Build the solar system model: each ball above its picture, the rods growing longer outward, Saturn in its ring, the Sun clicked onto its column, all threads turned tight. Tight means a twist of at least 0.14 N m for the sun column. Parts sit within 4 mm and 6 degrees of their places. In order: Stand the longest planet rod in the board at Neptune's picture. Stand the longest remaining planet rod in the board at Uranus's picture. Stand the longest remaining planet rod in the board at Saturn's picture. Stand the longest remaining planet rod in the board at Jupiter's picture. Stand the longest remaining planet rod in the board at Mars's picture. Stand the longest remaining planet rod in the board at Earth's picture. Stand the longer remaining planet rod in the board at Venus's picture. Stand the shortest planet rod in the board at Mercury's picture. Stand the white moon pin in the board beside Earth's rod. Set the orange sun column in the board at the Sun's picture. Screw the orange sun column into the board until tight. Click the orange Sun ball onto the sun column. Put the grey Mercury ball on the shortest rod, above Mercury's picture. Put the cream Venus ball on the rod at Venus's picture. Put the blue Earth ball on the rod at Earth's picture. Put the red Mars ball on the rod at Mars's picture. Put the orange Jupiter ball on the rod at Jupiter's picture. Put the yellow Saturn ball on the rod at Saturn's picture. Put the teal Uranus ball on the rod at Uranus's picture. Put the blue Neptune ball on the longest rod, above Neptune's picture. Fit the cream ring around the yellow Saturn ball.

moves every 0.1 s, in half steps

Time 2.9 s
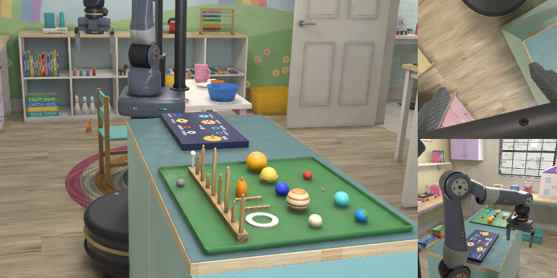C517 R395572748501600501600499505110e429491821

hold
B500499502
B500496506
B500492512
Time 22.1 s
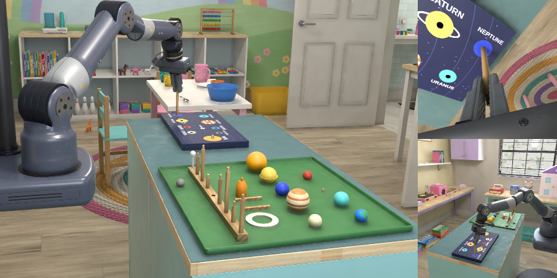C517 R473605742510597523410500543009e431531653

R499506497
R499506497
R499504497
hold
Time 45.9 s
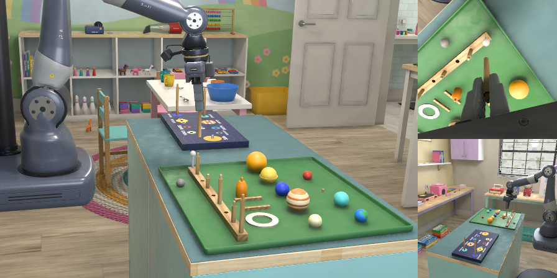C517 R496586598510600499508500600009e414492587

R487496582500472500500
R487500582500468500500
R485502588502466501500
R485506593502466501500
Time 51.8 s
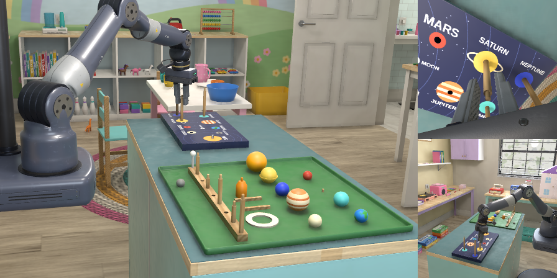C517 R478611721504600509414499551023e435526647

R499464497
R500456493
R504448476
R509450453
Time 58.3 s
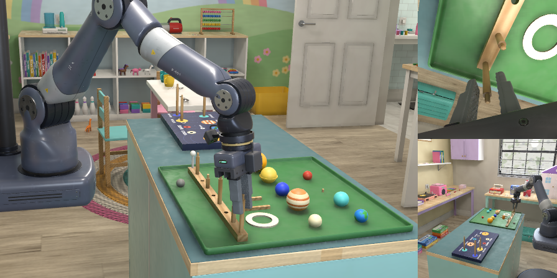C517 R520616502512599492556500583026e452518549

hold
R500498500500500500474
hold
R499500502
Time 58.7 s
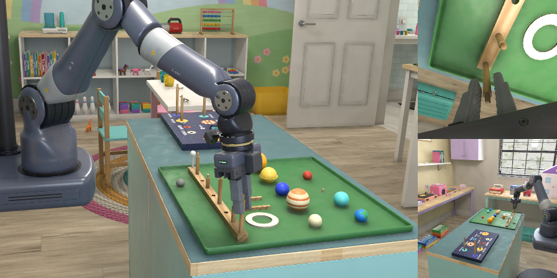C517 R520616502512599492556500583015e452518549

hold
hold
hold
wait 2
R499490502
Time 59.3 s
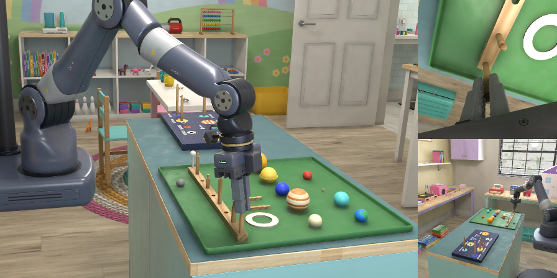C517 R520616502512599492556500583009e452518549

R499478502
R499464502
R499454502
R498438511
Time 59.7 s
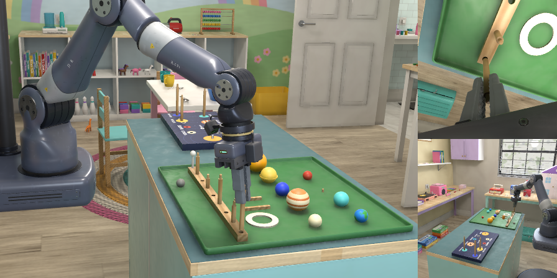C517 R520609502512599492556500583009e450516550

R495428526
R493428555
R491438580
R490456596
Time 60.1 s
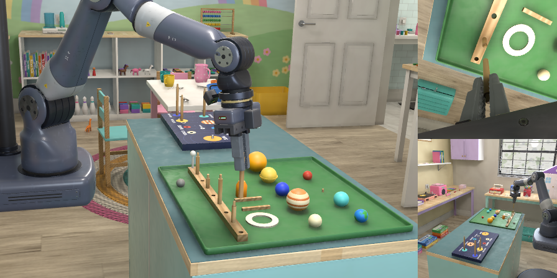C517 R520595513512599492556500583009e444508558

R488470602502498501500
R489482593502488501500
R492490583503474499500
R492496583501468498500
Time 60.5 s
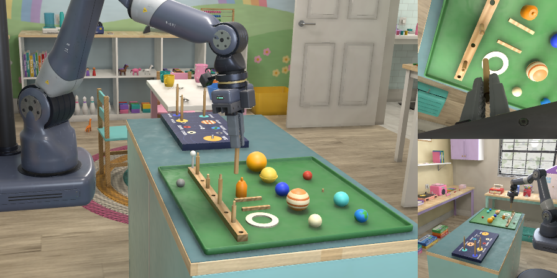C517 R518591533512599493548500588009e438502568

R492498590500466500500
R491502599500466500500
R489504605500468500500
R489506609502472501500
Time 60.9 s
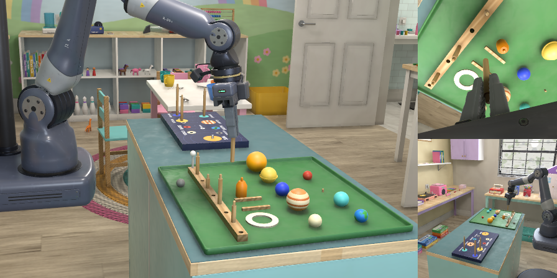C517 R516591555514599496524501597009e433498576

R490506608502476501500
R491508609500478500500
R490508608501478498500
R489510609503478499500
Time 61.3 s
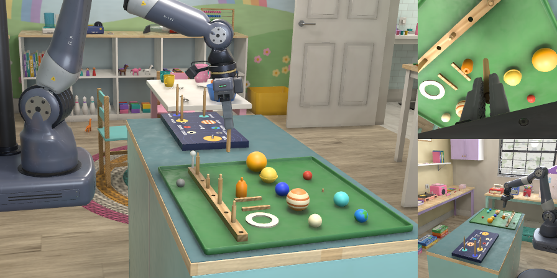C517 R515593578514599498507501600009e431497583

R489510609502478501500
R489508609502478501500
R489510609502478501500
R487510608500478500500
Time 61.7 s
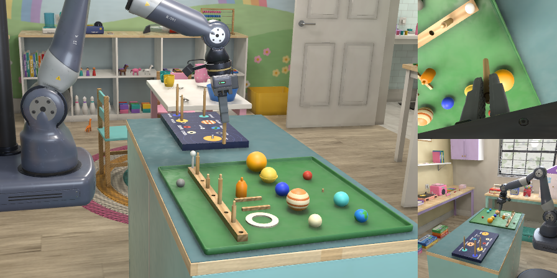C517 R513595602514599501490500600009e431497590

R489510609500478500500
R490508608503478499500
R490508608503478499500
R489508609502478501500
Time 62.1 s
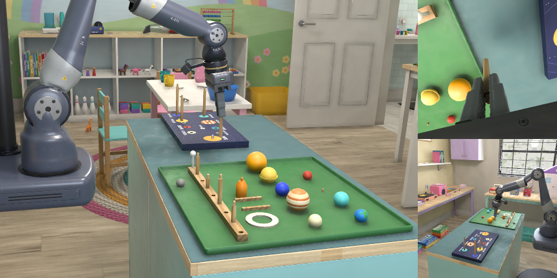C517 R511597626514599503474500597009e433499598

R488508607500480500500
R488510607501480498500
R487508608503478499500
R489508609502478501500
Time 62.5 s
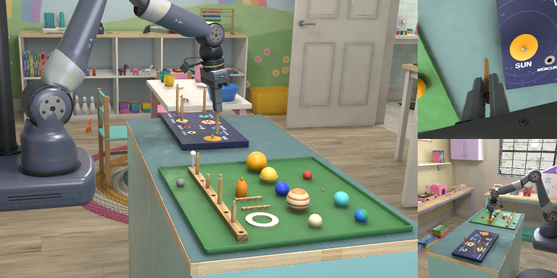C517 R509599650513599506459500591009e436503608

R489508605502478501500
R488510607500478500500
R488508607501478498500
R487508608503478499500
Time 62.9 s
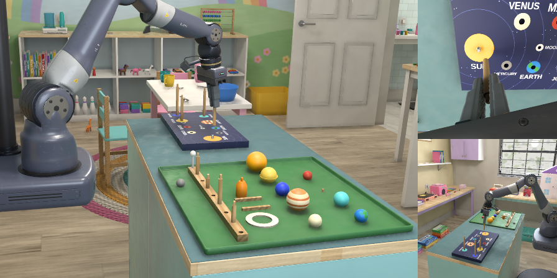C517 R507602674512599507444501583009e440509620

R488508607502478501500
R489508605500478500500
R488508602501476498500
R489508591503472499500
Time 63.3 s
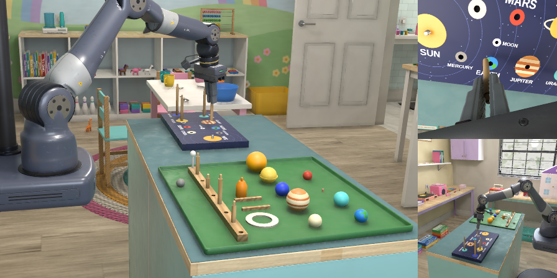C517 R505604697510599509431500572009e443519633

R491508580502470501500
R491510576500480500500
R491516573
R493518555
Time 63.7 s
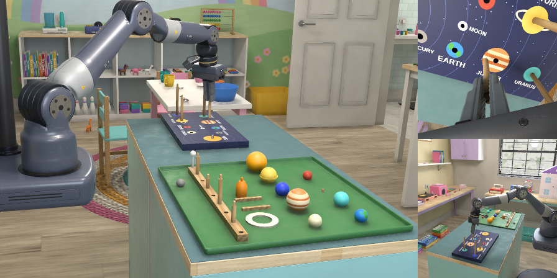C517 R503607715508599510421500561009e446532644

R496518531
R498510511
hold
hold
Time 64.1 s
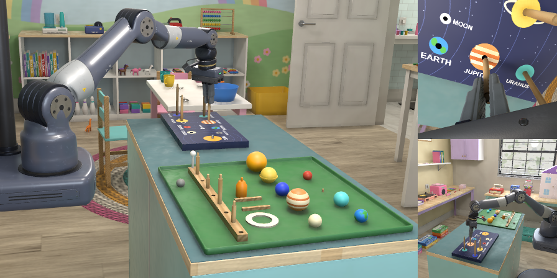C517 R503610719509599511421500561009e446536647

hold
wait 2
R499496494
hold
hold
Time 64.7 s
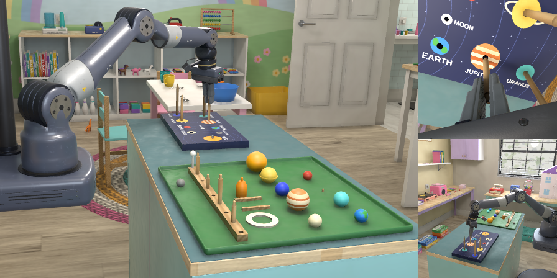C517 R503609719509599511421500562009e446536647

hold
R499500497
R499502497
R499504497
R498504496
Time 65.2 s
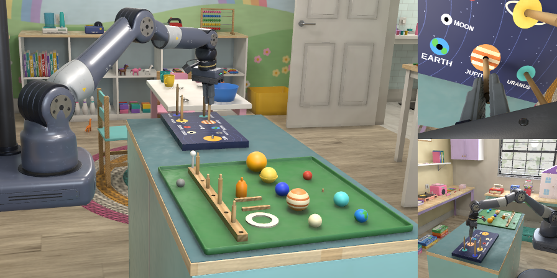C517 R503610719508599511421500562009e446536647

R498504496
R498506499
R498508499
R499506497
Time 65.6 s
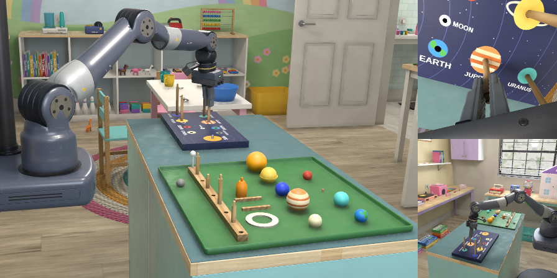C517 R503612719508599511421500562009e447536647

R499506497
R499506497
R498506499
R498506499
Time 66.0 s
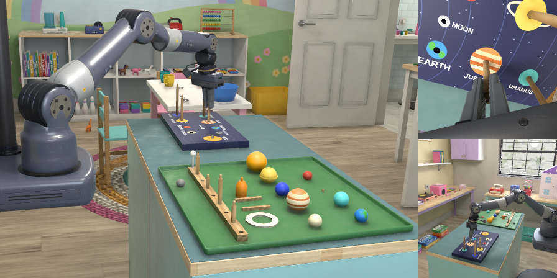C517 R503614719508599511421500562009e447537647

R499506497
R499506497
R499504497
hold
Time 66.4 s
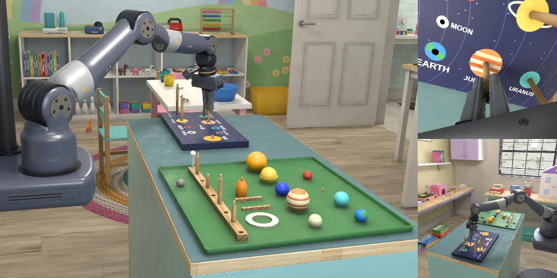C517 R503615719508599511421500562009e447537648

hold
R499500497500500500514
hold
hold
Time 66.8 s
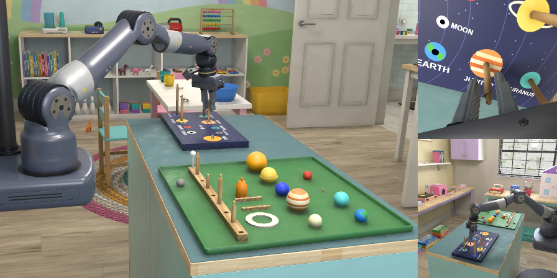C517 R503616719508599511421500562023e447538648

hold
R498496499
R498488499
R497478498
R499466497
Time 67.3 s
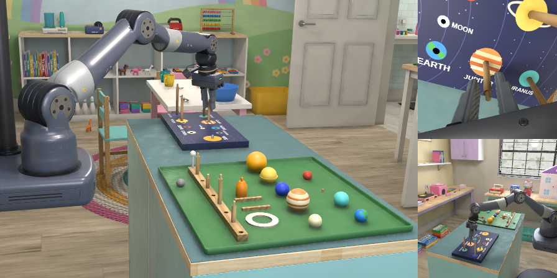C517 R503614719508599511421500562023e447537647

R499456494
R501450477
R502446453
R503458426502504501500
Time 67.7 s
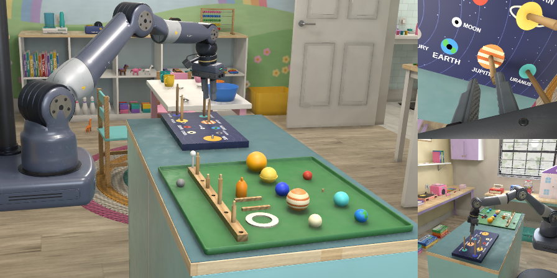C517 R503604714508599511421500562023e445530643

R503472407500508500500
R504484405500518500500
R503492414500528500500
R505498408499532502500
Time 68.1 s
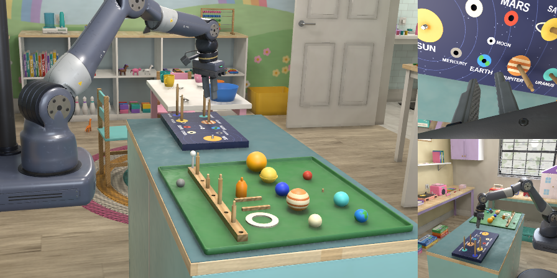C517 R504600695510599510430499571023e442516631

R505498393499530502500
R505498386499526502500
R505500386497524501500
R506502385497524501500
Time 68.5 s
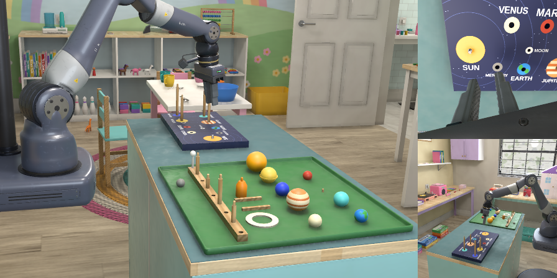C517 R505600671511599507446499584023e439507618

R506500385500524500500
R506500385500524500500
R505502386499524502500
R505502386499524502500
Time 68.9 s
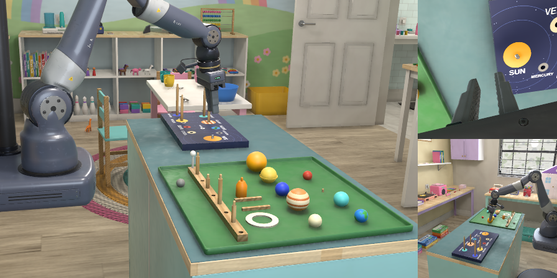C517 R506601647511599506462499593023e435502606

R506502385497522501500
R506500385497522501500
R505500386499524502503
R505502386499524502500
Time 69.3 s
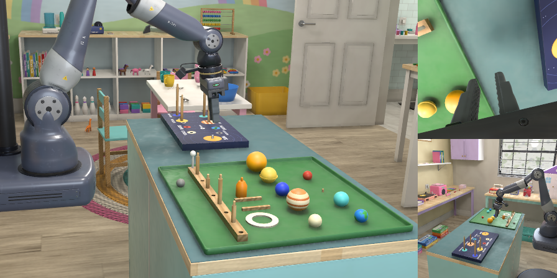C517 R507601622511599503479499598026e432498597

R506502387499524502500
R506502387498524499500
R505500386498522499500
R503500385499522502500
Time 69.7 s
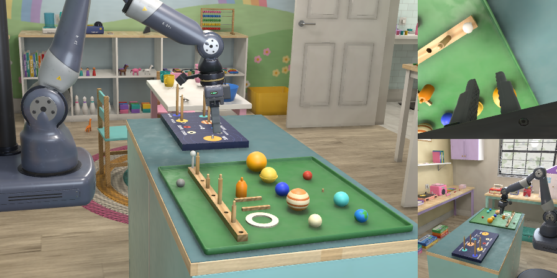C517 R508602598511599501497499600026e431497589

R505502386499524502500
R506502387499524502500
R505502386499524502500
R505502386499524502500
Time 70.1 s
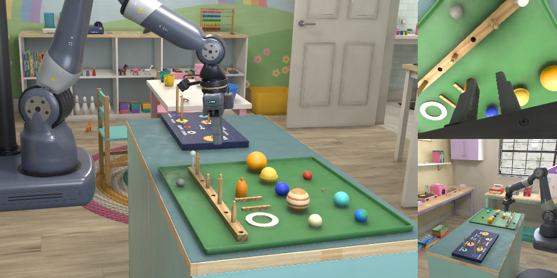C517 R508602573510600499515499599026e432498581

R505502389498524499500
R505502401498528499500
R502502416499532502500
R502506420499522502500
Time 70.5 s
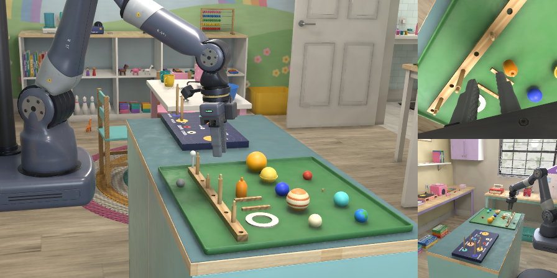C517 R509603554509600497532499595026e435499574

R503512418500510500500
R503516437
R501518462
R501510484
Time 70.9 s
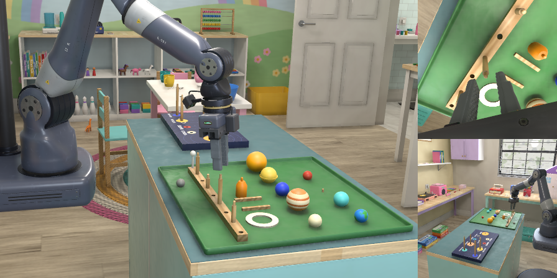C517 R509606538509600497539499592026e439502568

hold
R499500502
R499500502
hold
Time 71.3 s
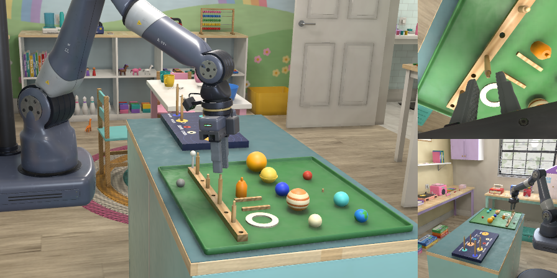C517 R509607537509600497539500592026e439502567

hold
R499500502
R499500504
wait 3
R498512499
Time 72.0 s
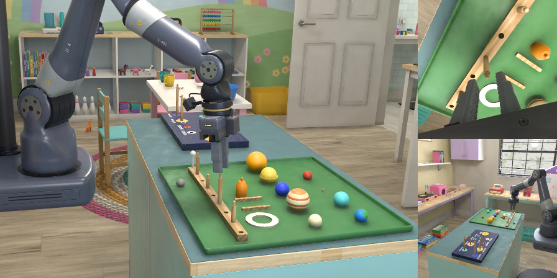C517 R510607538509600497539500592026e439502568

R498526499
R498538499
R499542502
R499538502
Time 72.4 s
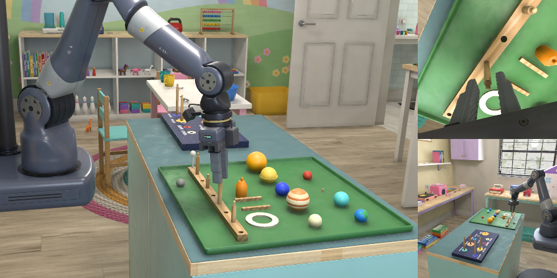C517 R509613538509600497539500592026e443505566

R500526500
R498516499
R498508499
hold
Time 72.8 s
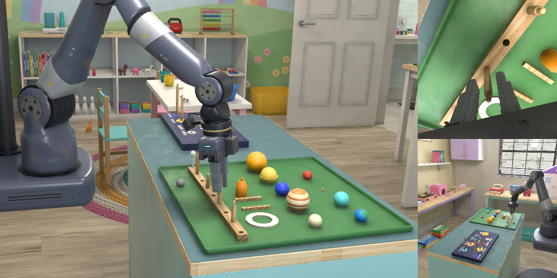C517 R509619538509600497539500592026e445506565

hold
R499500502500500500474
hold
hold
